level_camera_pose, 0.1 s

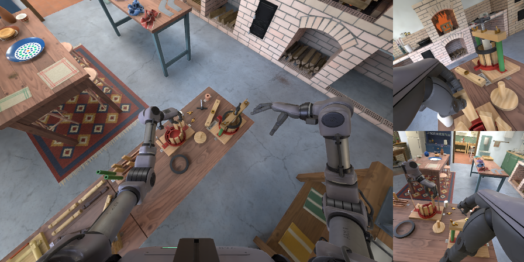R 292 523 244, -42 87 -25, -51 0 86, 96, tips 15 -12 123, 26 105 124, 5 106 125, -16 106 122, -40 102 103. L -116 777 372, 32 95 -5, -70 20 -69, 6, tips 15 -35 124, 21 -57 125, 5 -56 125, -12 -42 56, -28 -39 51. Base. Head 0 69. Camera 981, 0 93 36, 100 0 0
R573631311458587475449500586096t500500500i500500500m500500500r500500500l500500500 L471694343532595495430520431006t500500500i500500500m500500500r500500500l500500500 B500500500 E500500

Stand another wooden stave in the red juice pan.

L471704343532595495431520431000t502481493i499509496m500508496
